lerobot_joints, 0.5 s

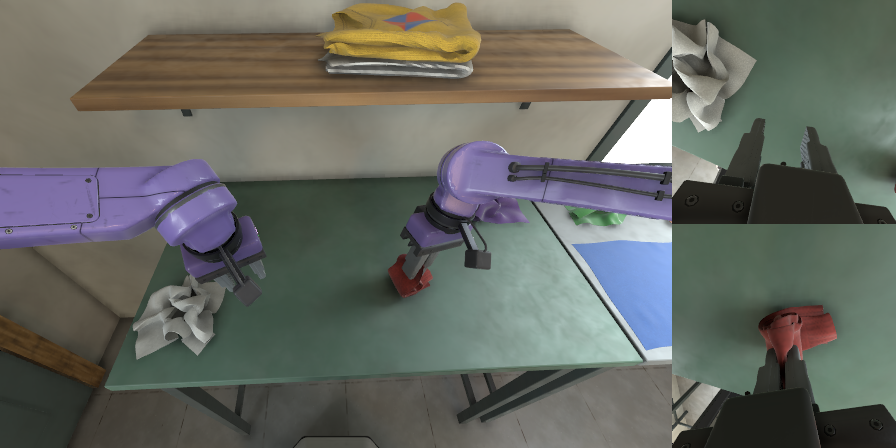R joints 132 47 52 116 -33 -81 53, 426 -142 69, -8 19 -98, 39 -90 -21, 9. L joints 148 47 49 133 89 80 -107, 392 151 101, 19 -1 -98, 42 -90 9, 40. Torso joints 604. Base. Head 0 48. Camera 129 0 518, 67 0 -74, 0 -100 0
{"right_j1.pos": 132.1, "right_j2.pos": 46.6, "right_j3.pos": 52.4, "right_j4.pos": 116.3, "right_j5.pos": -32.9, "right_j6.pos": -80.6, "right_j7.pos": 53.0, "right_grip.pos": 9, "left_j1.pos": 148.1, "left_j2.pos": 46.5, "left_j3.pos": 49.5, "left_j4.pos": 132.5, "left_j5.pos": 88.9, "left_j6.pos": 80.1, "left_j7.pos": -106.7, "left_grip.pos": 42, "t1.pos": 603.6, "forward.pos": 0.0, "left.pos": 0.0, "turn_left.pos": 0.0, "pan.pos": 0.0, "tilt.pos": 47.9}

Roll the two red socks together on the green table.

{"right_j1.pos": 124.3, "right_j2.pos": 55.1, "right_j3.pos": 55.1, "right_j4.pos": 112.6, "right_j5.pos": -23.0, "right_j6.pos": -78.0, "right_j7.pos": 38.9, "right_grip.pos": 8, "left_j1.pos": 148.1, "left_j2.pos": 46.5, "left_j3.pos": 49.5, "left_j4.pos": 132.5, "left_j5.pos": 88.9, "left_j6.pos": 80.2, "left_j7.pos": -106.7, "left_grip.pos": 42, "t1.pos": 603.5, "forward.pos": 0.0, "left.pos": 0.0, "turn_left.pos": 0.0, "pan.pos": 0.0, "tilt.pos": 47.9}
